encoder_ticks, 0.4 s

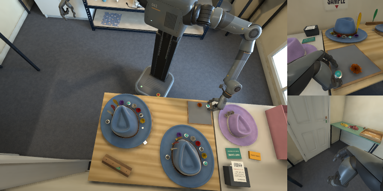R joints -48 55 57 102 93 -65 18, 295 -670 1130, 25 44 -86, 77 -63 -10, 31, tips 17 14 123, 26 79 125, 6 44 75, -13 40 67. L joints -42 80 -18 88 15 18 99, 315 556 877, 14 -48 -87, -88 -46 11, 22, tips 17 -20 124, 26 -73 125, 6 -44 75, -13 -41 67. Torso joints 801. Base. Camera 912 257 1963, -36 -16 -92, -48 88 4
1497,2672,2700,3207,3101,1309,2257,31,17,14,123,26,79,125,6,44,75,-13,40,67,1566,2959,1845,3044,2222,2254,3175,22,17,-20,124,26,-73,125,6,-44,75,-13,-41,67,801,0,0,2048

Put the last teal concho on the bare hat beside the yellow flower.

1497,2672,2700,3208,3101,1309,2258,31,17,13,123,26,79,125,6,44,75,-13,40,67,1576,2953,1836,3039,2220,2252,3172,17,17,-25,124,26,-69,125,6,-44,74,-13,-41,66,801,0,0,2048
